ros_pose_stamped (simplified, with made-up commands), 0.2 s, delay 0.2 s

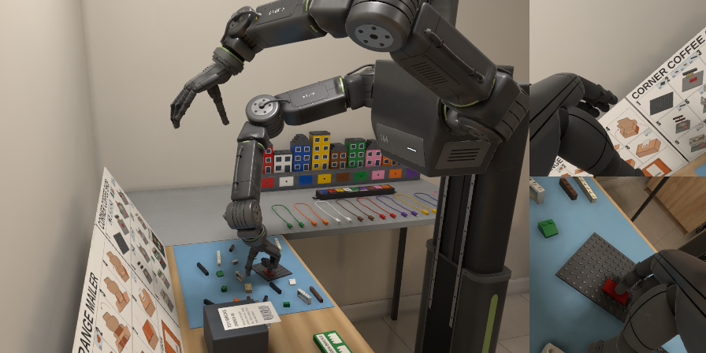R 400 -157 824, 17 -8 -98, -94 -30 -14, 38, tips 12 4 104, 14 71 105, 5 37 63, -8 33 55, -18 33 50. L 566 -20 1251, 0 0 -100, -100 0 0, 81, tips 13 10 103, 18 -89 104, 3 -90 105, -11 -90 102, -24 -88 86. Base. Camera 697 898 1412, -27 -92 -29, -96 27 1
right_pose: {position: {x: 0.4002, y: -0.1572, z: 0.8240}, orientation: {x: -0.801, y: 0.591, z: -0.093, w: 0.020}}
right_gripper: {position: 0.0376}
right_thumb: {thumb_x: 0.0124, thumb_y: 0.0038, thumb_z: 0.1044}
right_index: {index_x: 0.0136, index_y: 0.0714, index_z: 0.1048}
right_middle: {middle_x: 0.0051, middle_y: 0.0366, middle_z: 0.0629}
right_ring: {ring_x: -0.0081, ring_y: 0.0334, ring_z: 0.0552}
right_little: {little_x: -0.0180, little_y: 0.0329, little_z: 0.0504}
left_pose: {position: {x: 0.5658, y: -0.0201, z: 1.2513}, orientation: {x: 0.707, y: -0.707, z: 0.000, w: 0.000}}
left_gripper: {position: 0.0806}
left_thumb: {thumb_x: 0.0127, thumb_y: 0.0104, thumb_z: 0.1033}
left_index: {index_x: 0.0177, index_y: -0.0891, index_z: 0.1042}
left_middle: {middle_x: 0.0033, middle_y: -0.0896, middle_z: 0.1052}
left_ring: {ring_x: -0.0105, ring_y: -0.0901, ring_z: 0.1021}
left_little: {little_x: -0.0237, little_y: -0.0879, little_z: 0.0857}
base: {forward: 0.0000, left: 0.0000, turn_left: 0.000}

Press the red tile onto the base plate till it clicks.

right_pose: {position: {x: 0.4027, y: -0.1580, z: 0.8221}, orientation: {x: -0.801, y: 0.591, z: -0.093, w: 0.021}}
right_gripper: {position: 0.0380}
right_thumb: {thumb_x: 0.0124, thumb_y: 0.0058, thumb_z: 0.1044}
right_index: {index_x: 0.0108, index_y: 0.0756, index_z: 0.1059}
right_middle: {middle_x: 0.0051, middle_y: 0.0366, middle_z: 0.0631}
right_ring: {ring_x: -0.0081, ring_y: 0.0333, ring_z: 0.0551}
right_little: {little_x: -0.0177, little_y: 0.0330, little_z: 0.0500}
left_pose: {position: {x: 0.5691, y: -0.0213, z: 1.2490}, orientation: {x: 0.707, y: -0.707, z: -0.001, w: 0.000}}
base: {forward: 0.0002, left: 0.0001, turn_left: 0.000}
